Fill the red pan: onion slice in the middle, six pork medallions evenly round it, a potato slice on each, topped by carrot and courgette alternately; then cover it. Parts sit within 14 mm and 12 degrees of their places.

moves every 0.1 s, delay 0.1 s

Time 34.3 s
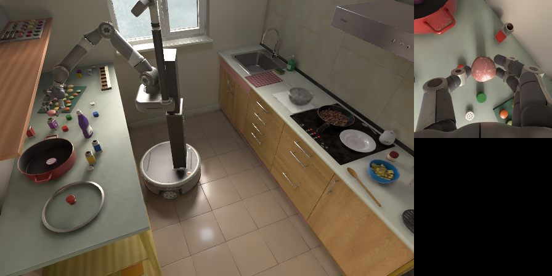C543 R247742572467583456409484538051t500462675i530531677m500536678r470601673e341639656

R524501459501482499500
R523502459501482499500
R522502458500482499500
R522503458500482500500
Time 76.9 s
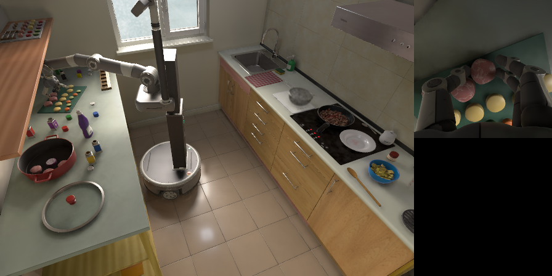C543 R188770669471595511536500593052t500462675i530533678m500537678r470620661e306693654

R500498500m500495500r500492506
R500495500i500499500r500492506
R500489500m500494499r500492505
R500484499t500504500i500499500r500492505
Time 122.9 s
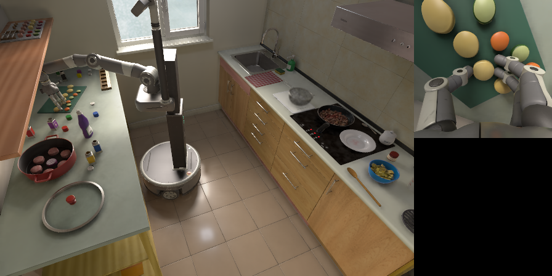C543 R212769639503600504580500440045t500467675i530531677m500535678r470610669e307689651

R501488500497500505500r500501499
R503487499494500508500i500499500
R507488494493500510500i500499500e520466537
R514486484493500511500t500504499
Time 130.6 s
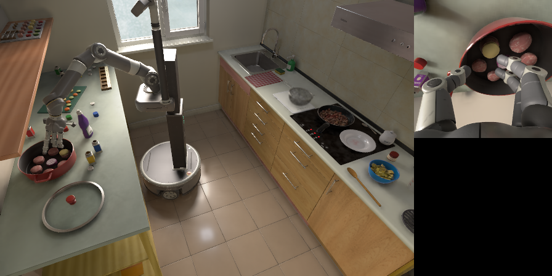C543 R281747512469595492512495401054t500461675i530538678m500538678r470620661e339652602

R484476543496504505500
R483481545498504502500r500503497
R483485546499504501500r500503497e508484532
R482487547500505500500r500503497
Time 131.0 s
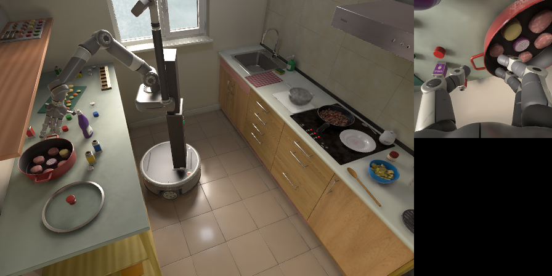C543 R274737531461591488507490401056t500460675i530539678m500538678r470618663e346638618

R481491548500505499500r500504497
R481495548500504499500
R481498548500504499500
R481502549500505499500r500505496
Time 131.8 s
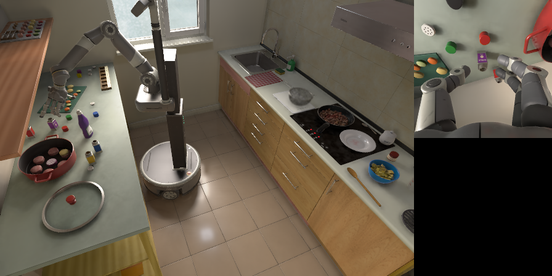C543 R257737574461592492493488401056t500460675i530539678m500538678r470622659e351631638

R478518543500504498500e487508519
R475518542500504498500
R472519540499504498500
R471519538499505497500
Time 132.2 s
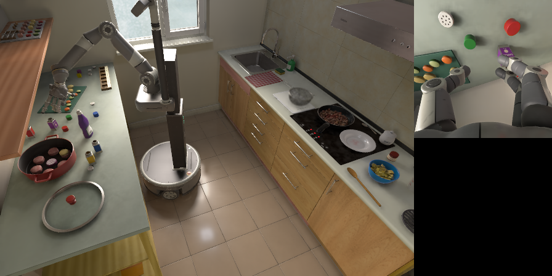C543 R245746595463593494485488402056t500460675i530539678m500538678r470622659e343636648

R468520537499505496500
R466520535499504495500
R465521534499504494500
R465521532499504494500
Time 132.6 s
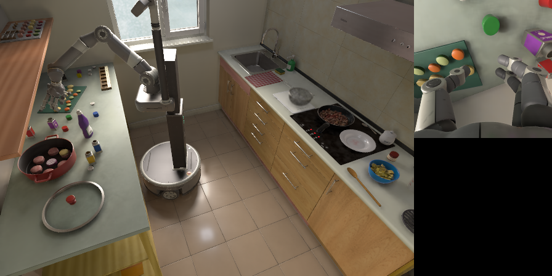C543 R233754609470595495479488403056t500460675i530539678m500538678r470622659e334644653

R466519528500504492500
R469517525501504490500
R477515518502503488500
R488510509503501487500
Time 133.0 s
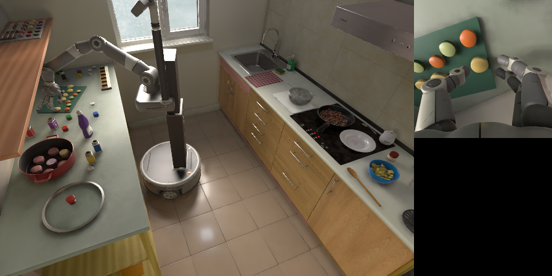C543 R218763622486599497471493405056t500460675i530539678m500538678r470622659e317666654

R496505502503500488500
R499505499502501492500
R500505499502501496500
R500502500501500498500
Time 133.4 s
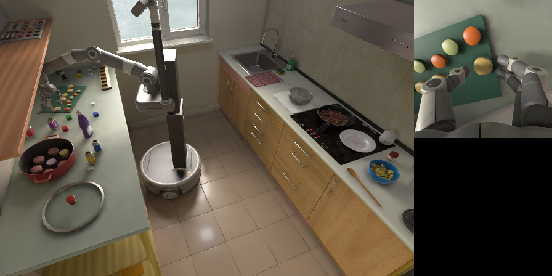C543 R217765622499600499470499405056t500460675i530539678m500538678r470622659e312675648

hold
hold
hold
R500505500
R500510500
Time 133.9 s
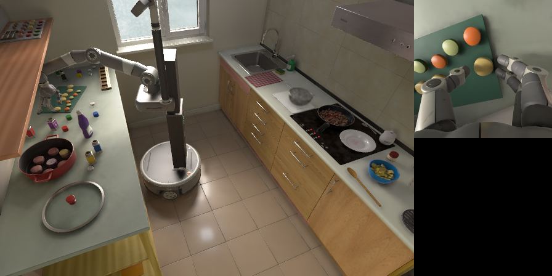C543 R217765622500600500470500405056t500460675i530539678m500538678r470622659e311677647

R500512500
R500509500
hold
R500501500
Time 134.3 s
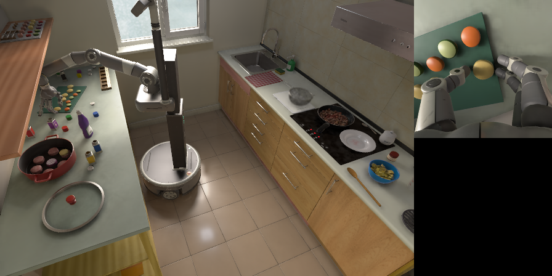C543 R217770622500600500470500405056t500460675i530539678m500538678r470622659e310679647

hold
hold
R500501500
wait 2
Rt500499501
hold
Rt500508500i500492500m500492500r500502498
Rt500501500i500499500m500499500
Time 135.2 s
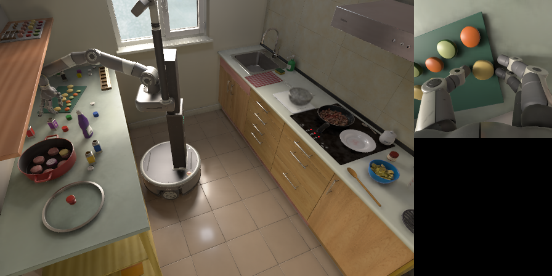C543 R217770622500600500470500405054t500460676i530538678m500537678r470622659e310679647

Rt500505499i500497499m500497499r500499500
Rt500504499i500498499m500497499r500496503
Rt500505499i500496499m500496499r500494505
Ri500497500m500496500r500496503
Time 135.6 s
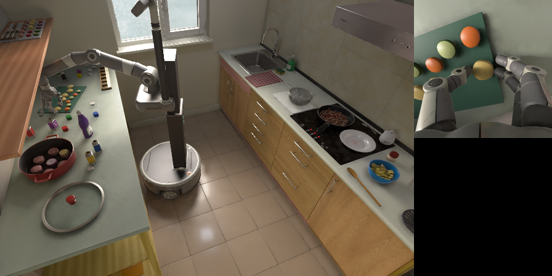C543 R217770622500600500470500405048t500464675i530534677m500535677r470616665e310679647

R500500501r500498502
R500498501t500503500i500498500r500498501
R500496501500500502500m500496500r500498501
R500494500499500504500t500503500m500495500r500499501
R505489496498500507500i500498500
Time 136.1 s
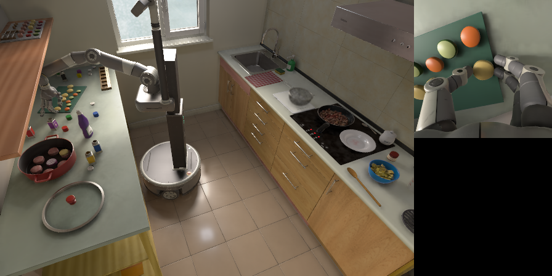C543 R217770622499600500470500405046t500466675i530531677m500534678r470609670e311678648

R512486488497500510500t500504499m500495499
R520480480497500512500e526456517
R526476473496500513500i500499500m500495499e531453512
R529475469496500513500e535453504
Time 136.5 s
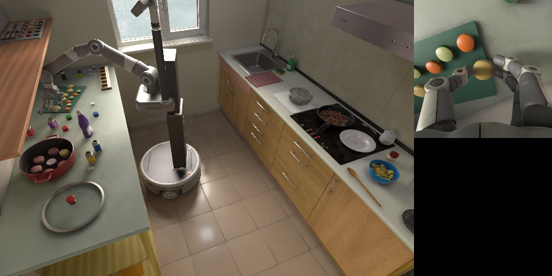C543 R222764617485599497470492405045t500466675i530530677m500534678r470610669e319663654

R532474467497500513500
R532475465497500512500
R531476463497500510500
R530477463498501507500
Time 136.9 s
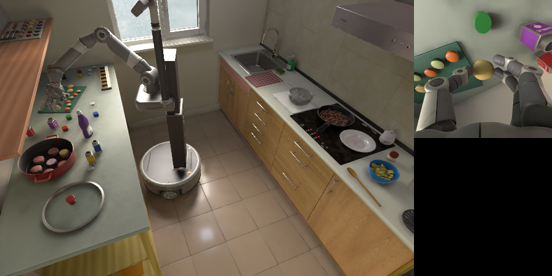C543 R236751600463593491473480406045t500466675i530529677m500534678r470610669e339640650

R529479462498501505500
R528480459498502503500
R528481458499502501500
R527483457499502500500
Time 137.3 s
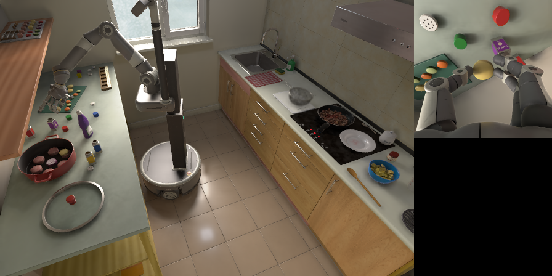C543 R247743585457589490473476407045t500466675i530529677m500534678r470610669e347633643

R527486457499502499500
R526488456500502499500
R524491454500502499500
R524494453499503499500e498504480
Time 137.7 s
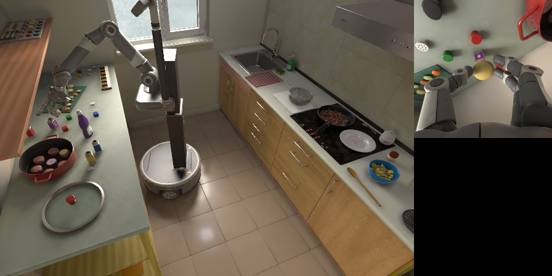C543 R259736566457590490470475408045t500466675i530529677m500534678r470610669e353630634

R523498453499503499500
R522501452499502499500
R521504451500502499500
R520506451500502499500
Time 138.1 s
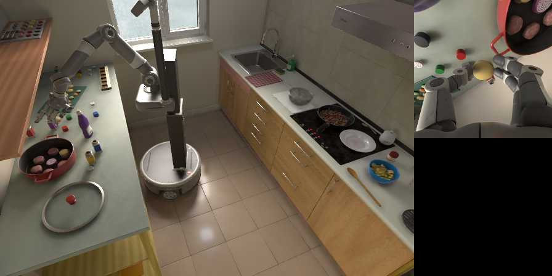C543 R269735545458590491465475410045t500466675i530529677m500534678r470610669e352632624

R520507451500502500500
R519508452501502501500
R519509451501503501500
R518510450502503502500
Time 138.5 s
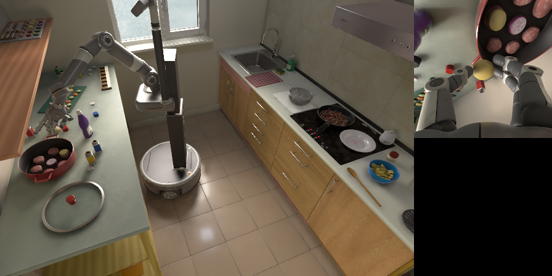C543 R279738520458590494461476411045t500466675i530529677m500534678r470610669e349642605

R518511450503502503500
R518511451503501503500
R517511452504501503500
R515511456504501503500
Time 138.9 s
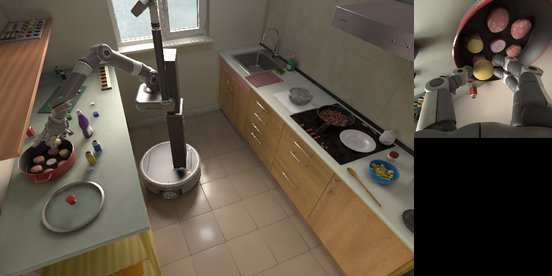C543 R287743498455589500459480411045t500466675i530529677m500534678r470610669e351655584

R512510465503500503500
R508507477502500502500
R504505489e501514489
R501505497
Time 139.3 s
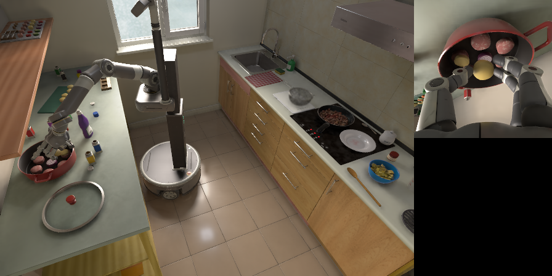C543 R292747485452588505458483411045t500466675i530529677m500534678r470610669e354666573

R500503500
hold
hold
hold
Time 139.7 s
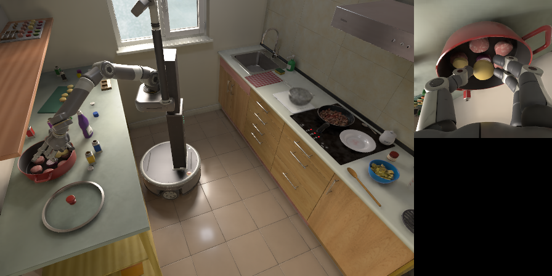C543 R292748484452588505458482411045t500466675i530529677m500534678r470610669e354666573

R499502501500500497500
R499505501499500493500
R498509501498500488500t500504500m500494499
R497510500497500484500
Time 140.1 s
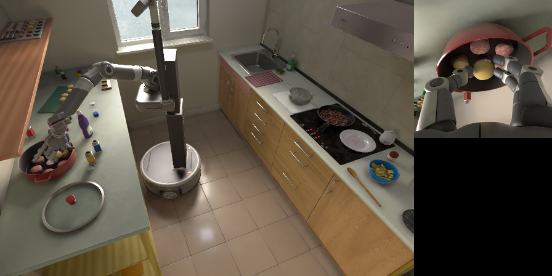C543 R292750484457590505458484411045t500466675i530529677m500534678r470610669e352667573

R497512501497500482500
R498512501498500482500
R498512500498500482500
R498514500498500483500
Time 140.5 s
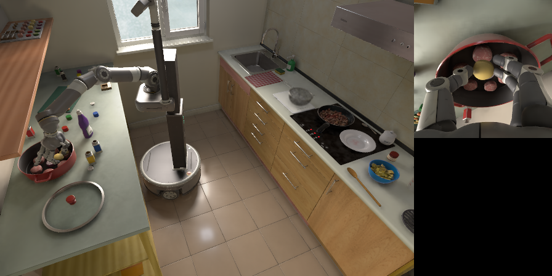C543 R291755485481598501455492411045t500466676i530529677m500534678r470610669e345676573

R498518501499500488500
R499521500499500494500
R501517500
R500511500
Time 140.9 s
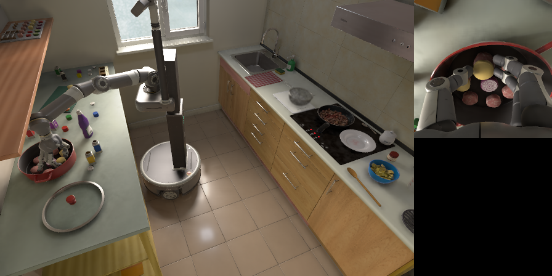C543 R291763485499600499454499411045t500466676i530529677m500534678r470610669e341690571

R500505500
hold
hold
hold
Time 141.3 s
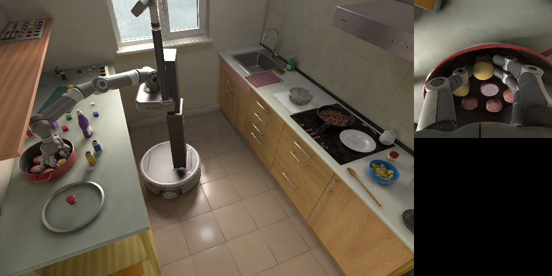C543 R291765485499600499454499411045t500466676i530529677m500534678r470610669e340690571

Rt500502499m500496499r500501500
Rt500499500m500499500
Rt500498500i500502500m500502500
Rt500497500i500503500m500503500r500500501
Rt500496500i500505500m500504500r500500501
Rt500496500m500504500
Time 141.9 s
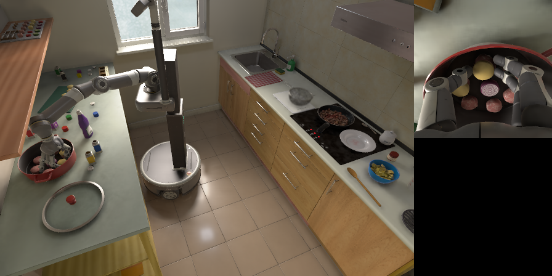C543 R291766485499600499454499411048t500465676i530530677m500536678r470610668e340690571

Ri500504500m500501500r500506496
Rt500498500i500504501r500511492
R500495500m500499500r500512491
R500488501499500502500r500509493
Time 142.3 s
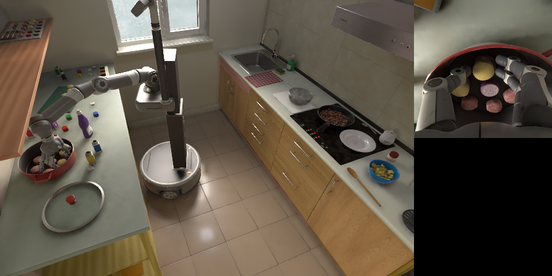C543 R291766485499600499454499411054t500461676i530535677m500538678r470615665e340690571

R500483502497500504500r500505495
R499482504495500507500r500503497
R497483508493500509500
R494483518492500509500r500502498e490453539
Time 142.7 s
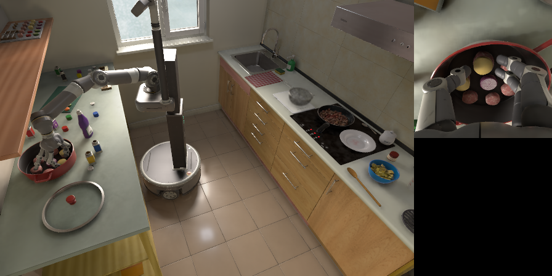C543 R291760485493600495454492411054t500461676i530537678m500538678r470623659e339679576

R491482526493500508500
R487482533493500509500
R485481539493500509500
R483481546493500508500t500498500i500502500m500501500
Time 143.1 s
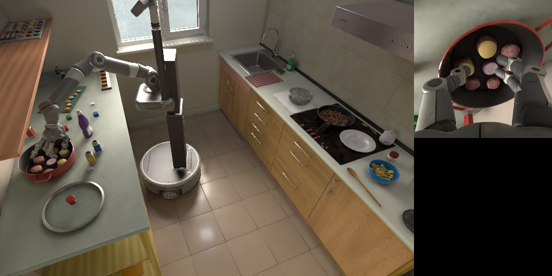C543 R286752495479596484456476413054t500461676i530537678m500538678r470624657e337659594

R481484549495500506500
R481488549496501504500
R480492549497503503500
R480495550497506501500
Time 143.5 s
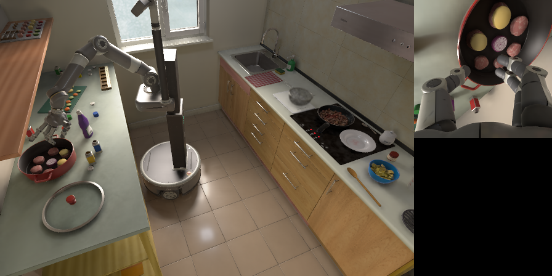C543 R278745516468592475459464416056t500459676i530538678m500539678r470625657e341643614

R480497550497507499500e502489533
R480499550498508497500
R480500551499508497500
R481501550499508497500
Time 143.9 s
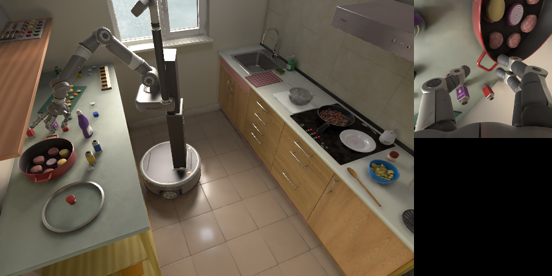C543 R269743538466591475451460423056t500459676i530539678m500539678r470625657e343637629

R481502550499508496500
R480504550499508496500
R479504550500508496500
R480504550500508496500
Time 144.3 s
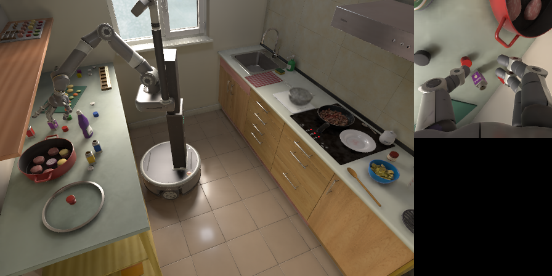C543 R261744560468592477440461430056t500459676i530539678m500539678r470625657e344636640

R480505550499508497500e496504524
R480506550499508497500e495505524
R479506549500508497500e495506521
R479506549500508497500
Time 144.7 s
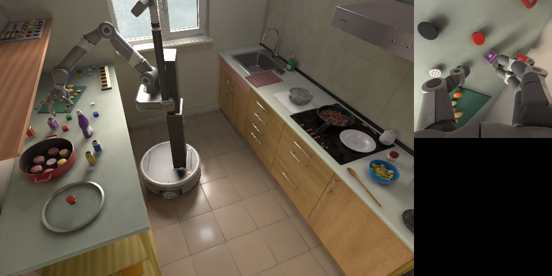C543 R252746583470593479430464439056t500459676i530539678m500539678r470625657e342637651

R479507549500508497500
R479507549500508497500
R479508549499508497500
R478508549499508497500
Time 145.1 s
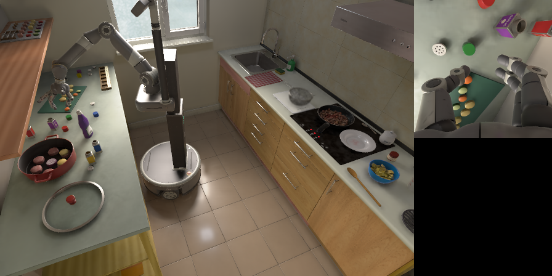C543 R243749605472594482421467448056t500459676i530539678m500539678r470625657e340640659

R478509549500508497500
R478508548501508497500
R478508548501509497500
R477508547500509496500e486519515
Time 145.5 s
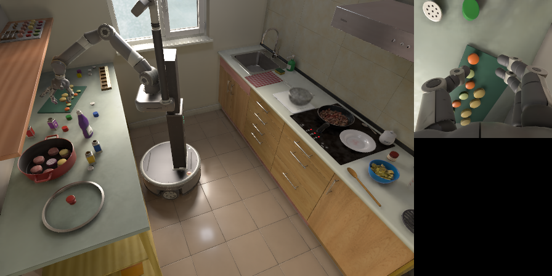C543 R233753626475596485414471458056t500459676i530539678m500539678r470625657e335646666

R477508548501508496500e484523514
R476508548502507495500
R475506547502507495500
R476505543503505494500
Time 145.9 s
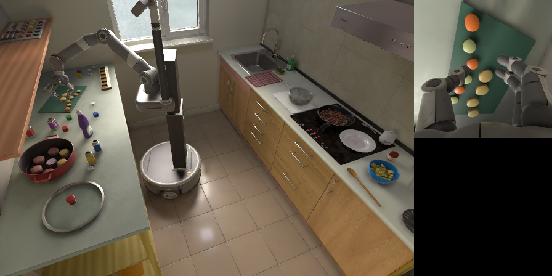C543 R223757648480597489407478469056t500459676i530539678m500539678r470625657e328656672

R478506539504502494500
R479506533504501494500
R484507525505500493500
R489509516506500493500
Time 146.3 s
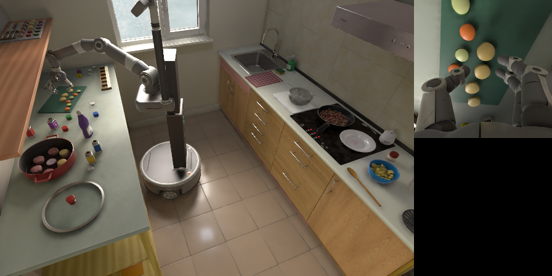C543 R213759666490599494404488473057t500459676i530539678m500539678r470625657e318672670

R494512507505500494500
R498514502503500496500
R499511500502500498500
R500504500
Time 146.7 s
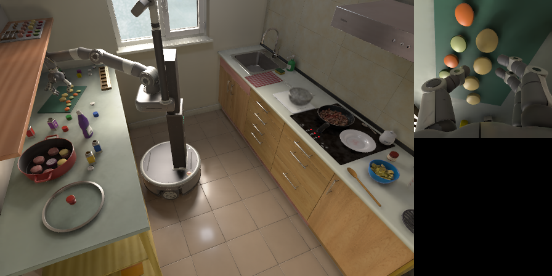C543 R211764670499600500404499473057t500459676i530539678m500539678r470625657e310688664

hold
hold
R500505501
R500511501
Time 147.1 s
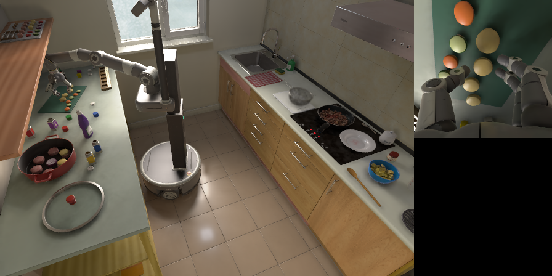C543 R211765670500600501404500472057t500459676i530539678m500539678r470625657e309689663

R500512501
R500509501
hold
R500501500
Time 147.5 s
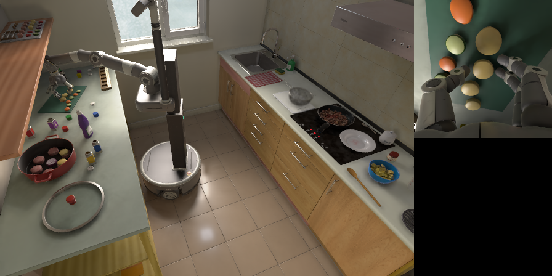C543 R211770671500600501404500472056t500459676i530538678m500539678r470625657e309690664

hold
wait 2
Rt500508500i500492500m500491500
Rt500501500i500499500m500499500r500500501
Rt500504499i500497499m500496499r500496504
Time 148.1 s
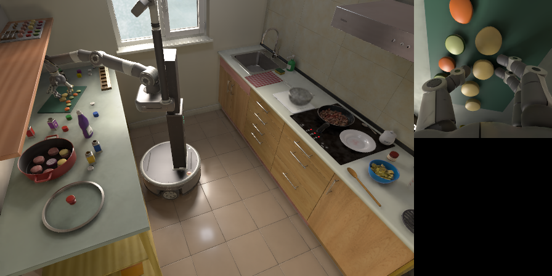C543 R211770671499600500404499472050t500462676i530535678m500535678r470625657e309690664

Rt500505499i500496499m500496499r500493506
Rr500493506
Rr500492506
R500499500m500496500r500492506
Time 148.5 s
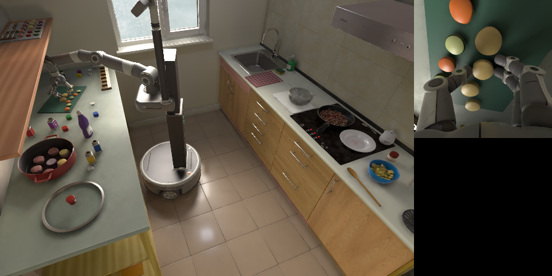C543 R211770671500600501404500472046t500465675i530532677m500534678r470618662e309690664

R500497500t500504500i500499500r500492506
R500492500i500499500r500492505
R500486500499500502500m500495499r500492505
R502485498498500504500i500498500m500494499
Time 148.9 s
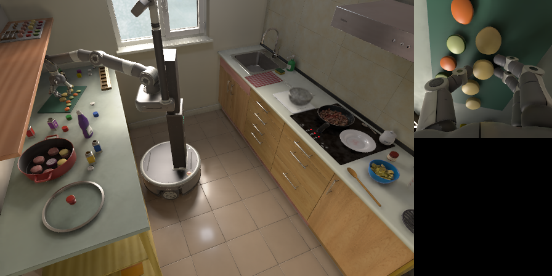C543 R210768670499600500404499472046t500465676i530531677m500534678r470608669e309690664

R504487493498500505500t500504499r500494503
R507489484499500506500
R510488472500500508500e522456509
R514487465500499509500m500493499r500498501e525455505
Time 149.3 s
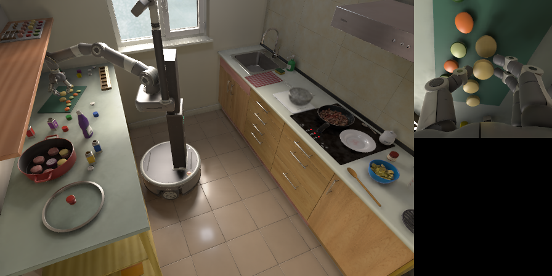C543 R213762663489599499404489473046t500465676i530529677m500534678r470601673e317671668

R517485459500496510500e526456498
R519486454501494510500e526459493
R519485451502493510500
R519486452503492510500
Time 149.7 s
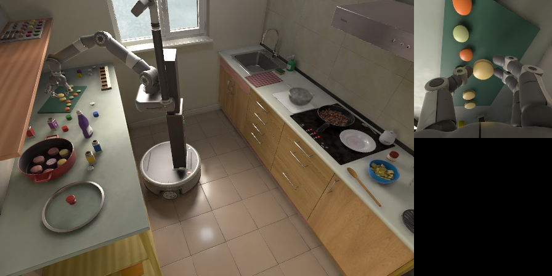C543 R220755644473596499410475465045t500465676i530529677m500534678r470600674e329653665

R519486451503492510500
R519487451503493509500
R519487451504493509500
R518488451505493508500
